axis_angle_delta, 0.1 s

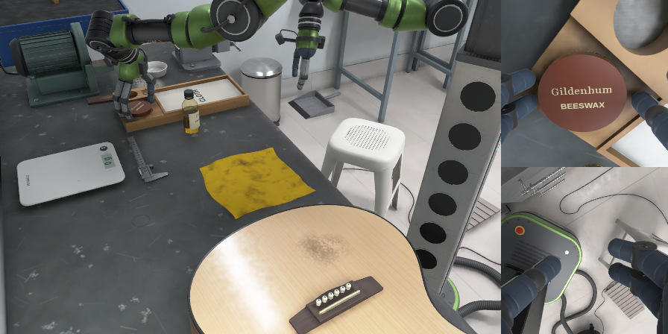R 358 -29 73, 16 -6 -99, 56 -81 14, 40, tips 0 -29 146, 12 28 147, -12 28 147. L 654 314 46, 1 1 -100, 9 -100 -1, 81, tips 0 49 145, 12 -49 147, -12 -48 147. Base. Camera -212 1029 650, 46 -66 -60, -82 -57 0

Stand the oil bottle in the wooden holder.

right position: 0.0 0.0 0.0; gripper: 4.0; thumb: 0.0 0.0 0.0; index: 0.0 0.0 0.0; middle: 0.0 0.0 0.0
left position: 0.0 0.0 1.6; rotation: -0.08 0.13 0.99 0.5; gripper: 8.1; thumb: 0.0 0.0 0.0; index: 0.0 0.0 0.0; middle: 0.0 0.0 0.0
base: 0.0 0.0 0.0
